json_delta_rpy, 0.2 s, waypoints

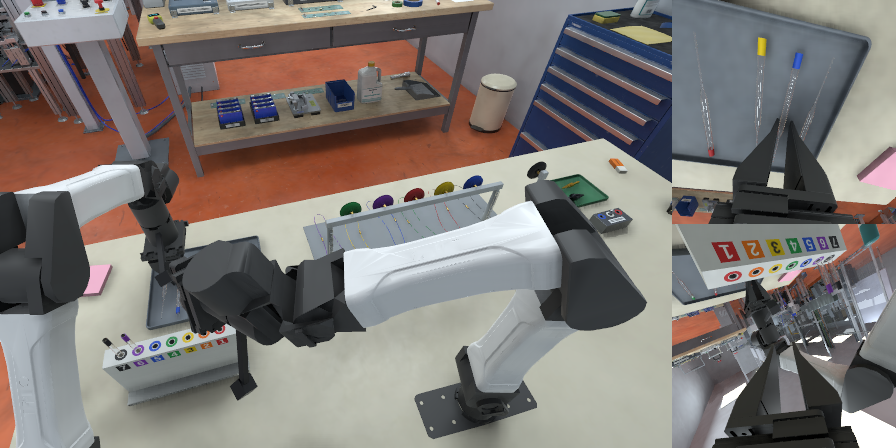R 240 113 201, 72 61 -33, -56 79 23, 22. L 434 202 16, 0 0 -100, -1 100 0, 14. Camera -82 -20 647, 68 -17 -72, -24 -97 0

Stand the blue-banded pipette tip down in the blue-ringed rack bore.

{"right": {"position": {"x": -0.6, "y": 0.3, "z": 0.2}, "grip": 0.29}, "left": {"position": {"x": 0.7, "y": 0.7, "z": -0.8}, "rotation": {"roll": 0.0, "pitch": -0.1, "yaw": -0.5}, "grip": 0.07}}
